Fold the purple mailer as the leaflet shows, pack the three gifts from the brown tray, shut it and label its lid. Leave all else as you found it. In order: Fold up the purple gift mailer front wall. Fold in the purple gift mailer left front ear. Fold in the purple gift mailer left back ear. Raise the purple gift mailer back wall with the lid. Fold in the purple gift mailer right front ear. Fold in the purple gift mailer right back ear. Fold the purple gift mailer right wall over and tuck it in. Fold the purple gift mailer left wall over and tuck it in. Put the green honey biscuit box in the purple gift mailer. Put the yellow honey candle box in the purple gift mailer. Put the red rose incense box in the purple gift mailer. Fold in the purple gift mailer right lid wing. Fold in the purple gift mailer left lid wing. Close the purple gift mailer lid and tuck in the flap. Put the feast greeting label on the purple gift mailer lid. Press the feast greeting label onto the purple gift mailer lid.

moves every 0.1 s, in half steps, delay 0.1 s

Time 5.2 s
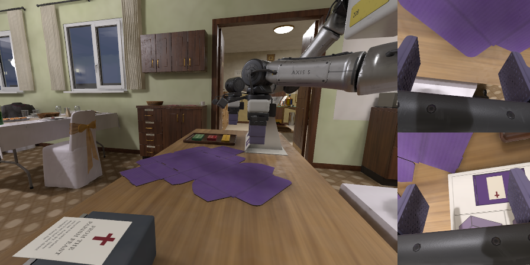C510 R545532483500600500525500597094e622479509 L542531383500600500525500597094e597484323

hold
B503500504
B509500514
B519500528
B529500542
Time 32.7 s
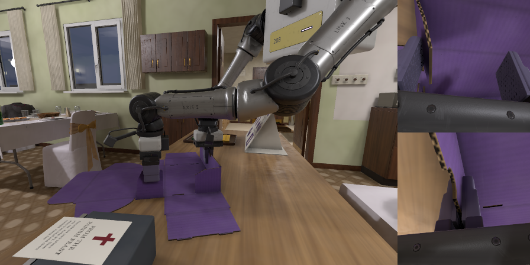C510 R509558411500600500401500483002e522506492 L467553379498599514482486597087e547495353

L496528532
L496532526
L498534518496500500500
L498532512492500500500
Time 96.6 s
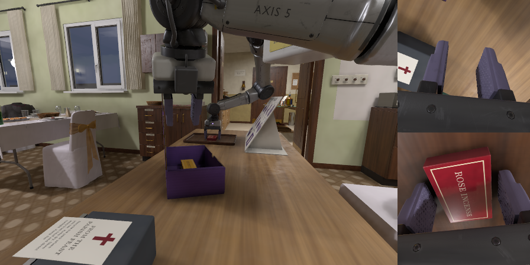C510 R524564536500600500402500521064e600488541 L492511337494594534598500518035e573483301

R500500500500500500460
R500500500500500500490
R500500500500500500490
R500500500500500500490
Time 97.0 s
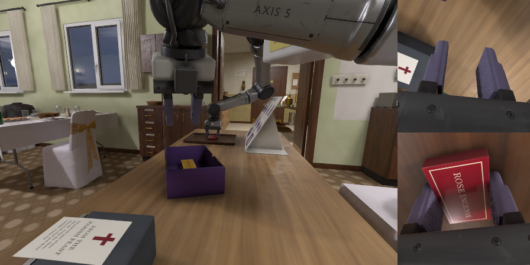C510 R524564536500600500402500520053e600488541 L492511337494594534598500518035e573483301

R500500500500500500490
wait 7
R502500500
hold
hold
hold
R500470500e508492506
R500438498e512480514
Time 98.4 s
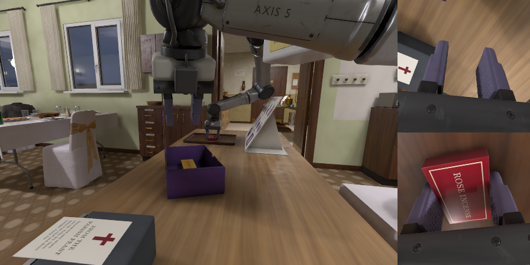C510 R524562536500600500402500521053e601487542 L492511337494594534598500518035e573483301

R494412486500498500500e510472520
R486408468500496500500e498476520
R472430432500492498500e474502510
R463460400500490498500
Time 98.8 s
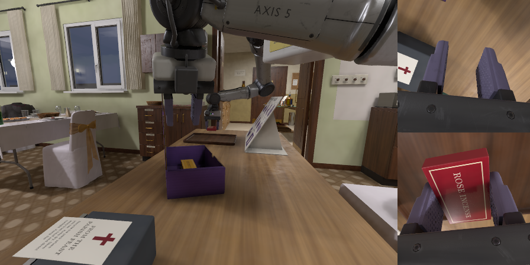C510 R522545529500600500402500518053e601484545 L492511338494594534598500518035e573483301

R455482382498488500500
R453488380498486500500
R455490382500486500500e420554467
R455490384500488500500e418558455
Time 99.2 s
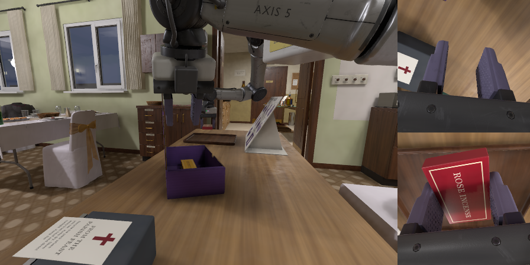C510 R513542505500600501400500509053e586493541 L492511337494594534598500518035e573483301

R455492380498488500500e416558447
R455490382498488500500e414554439
R455490382500488500500e414552431
R455490382500486500500e415546423
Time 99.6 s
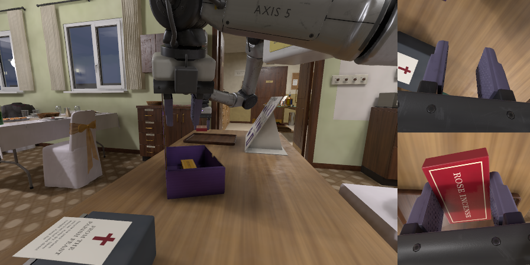C510 R503540481500600500400500500053e568505529 L492511337494594534598500518035e573483301

R455490382498486500500e417542417
R455490382498488500500e421534411
R459492382500488500500e425528407
R463492380500488500500e431520404
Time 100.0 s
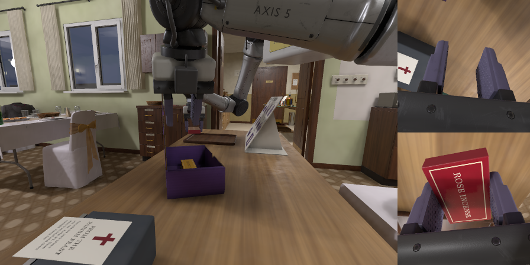C510 R494538456500600500400500491053e551512511 L492511337494594534598500518035e573483301

R475492378500490500500e443518402
R485494376498492500500e455514400
R499496374
R507498374
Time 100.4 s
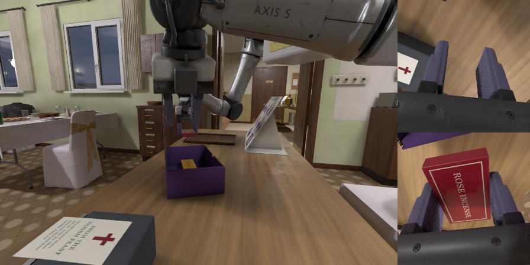C510 R490537434500600500401500485053e543515495 L492511337494594534598500518035e573483301

R513500376500498500500
R513502376500496500500
R513516382
R511534394498498500500
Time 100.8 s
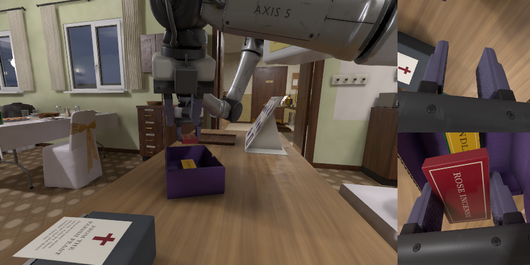C510 R493538405500600500401500483053e537514470 L492511337494594534598500518035e573483301

R508564432
R504584472
R502580500500500502500
R500558506e516504502
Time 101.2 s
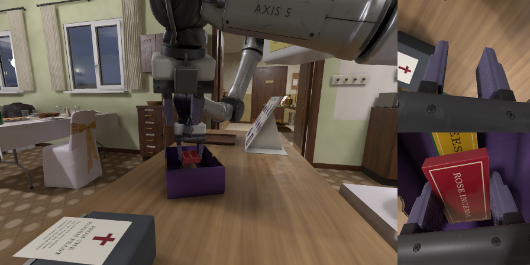C510 R494553396500600500402500482053e539514464 L492511337494594534598500518035e573483301

R498530502
hold
R500502502
hold
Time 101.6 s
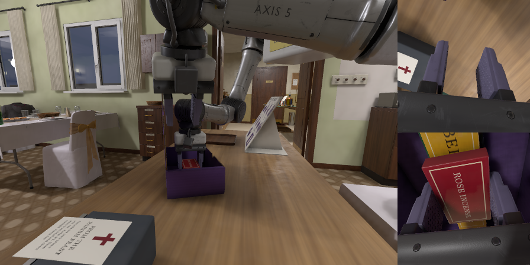C510 R494557396500600500402500482053e540514464 L492511337494594534598500518035e573483301

hold
hold
R500500500500500500518 L486502518
L474506540
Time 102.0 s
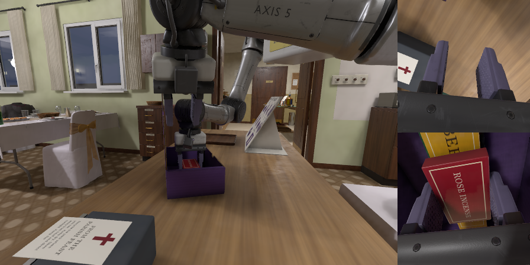C510 R494557396500600500402500483053e540514464 L492511338494594534598500518035e572483302

R500496500 L462508558
R500488500 L460510560500500498500
R504464500 L464508552
R506438504500500498466 L472506540
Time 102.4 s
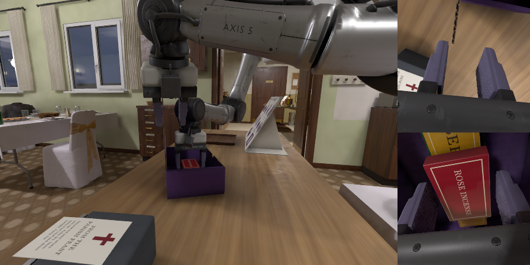C510 R494554396500600500402500483071e540514464 L484513350495594534598499518035e563485310

R508410512 L486502520
R508396524496500498500 L496500506
R500398548486500498500
R491408574478500496500
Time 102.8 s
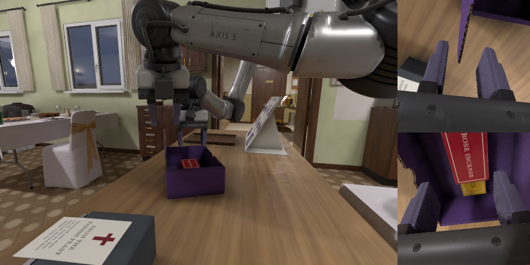C510 R495534401501600496402500482055e538514468 L482514352495594534598499518035e561485312

R485418594474500494500e485500586
R483424600474500494500e471490606
R479426600472500494500e457474626
R471430596472500494500e447454638
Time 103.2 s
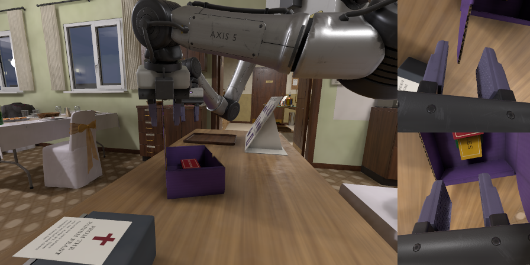C510 R492518421504597477402500482035e534513488 L482514352495594534598499518035e561485312

R445444586480500494500e429430638
R415462571488500496500e417412619
R398482549494500496500e419414583
R400500529e440440536
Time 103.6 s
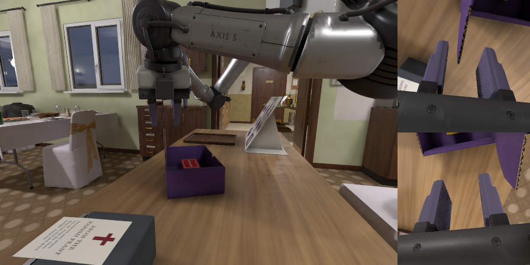C510 R477509435507594467402501482035e519497512 L482514353495594534598499518035e561485312

R430518502498500500500
R464528478
R488524478
R496510490
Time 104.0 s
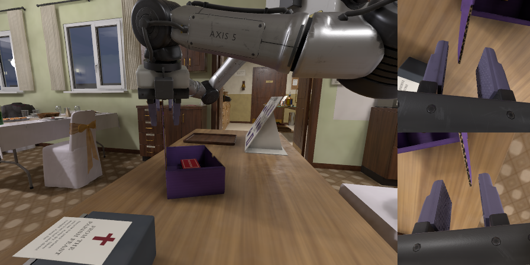C510 R467514434507594466402501482035e514494509 L482514352495594534598499518035e561485312

hold
hold
hold
Re486480518
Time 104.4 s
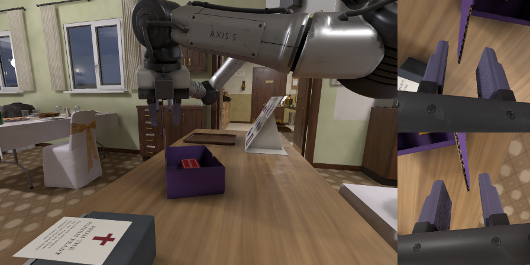C510 R467514434507594466402501482035e514494509 L482514352495594534598499518035e561485312

Re474458534
Re468446540 L498500502
Re468446536
R500500500e468446532
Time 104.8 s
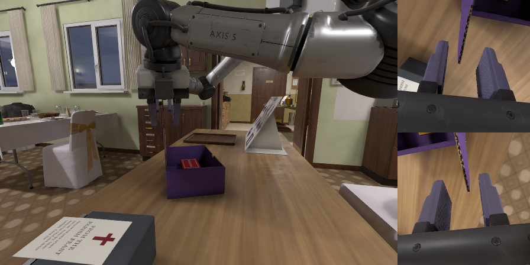C510 R467514434507594467402501482035e510488514 L482514353495594534598499518035e561485312

Re470444528
Re472444524
Re478456518
hold
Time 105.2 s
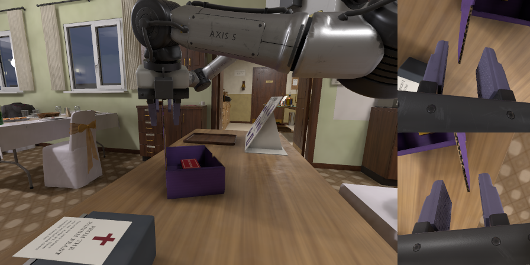C510 R467514434507594467402501482035e503475521 L482514353495594534598499518035e560485312

hold
hold
R502518494 L500518506
R502538486 L498538512
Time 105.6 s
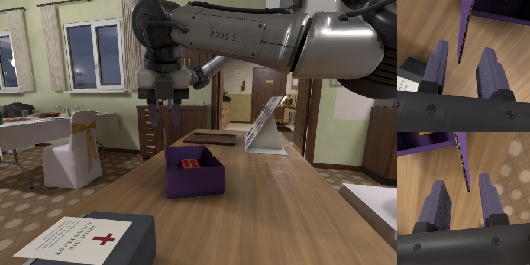C510 R467515433507594466402501482035e502474521 L482515353495594534598499518035e561485312

R506552480 L500554518
R506554478 L500554516
R502548482 L500548514500498500500
R502536484 L498536512
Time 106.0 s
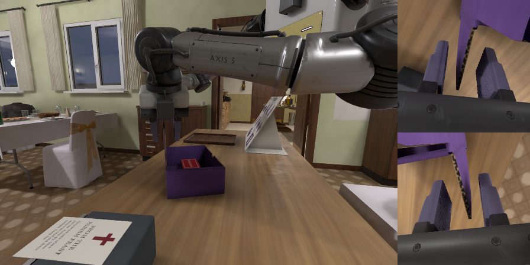C510 R468525429507594466402501482035e503480517 L482525356495594534598499518035e561489315

R502520492 L498520508
hold
hold
R498498500500500500465 L500500498500500500465
hold
